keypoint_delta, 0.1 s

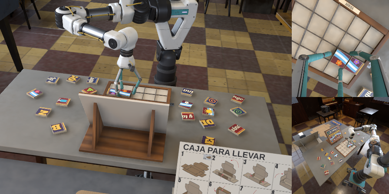R -47 911 1452, 0 100 0, -99 0 12, 71, tips 0 -42 199, 37 21 200, -36 21 200. Base. Camera 936, 3 54 84, 100 -6 0

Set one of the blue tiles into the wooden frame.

R487482503496501501505501500t500499500i500500500m500500500 B500500500
